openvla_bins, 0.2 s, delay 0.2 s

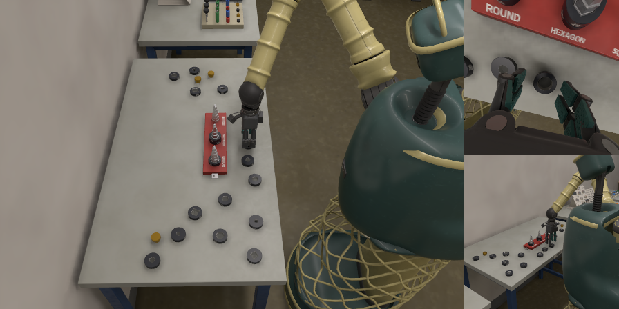R 64 -67 1483, -1 64 77, -2 -77 64, 66. Base. Camera 1153, 1 -64 -77

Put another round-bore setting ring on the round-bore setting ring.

128 134 139 128 128 128 150 128 128 128
